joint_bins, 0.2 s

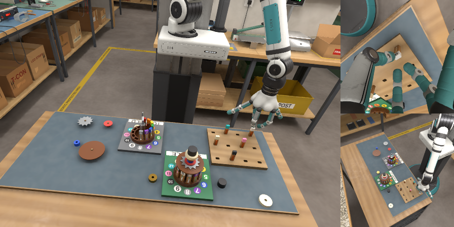R joints -46 39 112 0 28 45, 394 347 103, 0 0 -100, 100 1 0, 23, tips 0 -20 147, 113 -37 129, 12 16 147, -11 16 146, -110 -36 132. Torso joints 819. Base. Camera 1102 -19 639, -80 0 -60, -6 99 8

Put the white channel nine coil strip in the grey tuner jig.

128 132 126 128 127 126 38 128 128 128 128 128 128 128 128 128 128 128 128 128 128 128 128 128 128 128
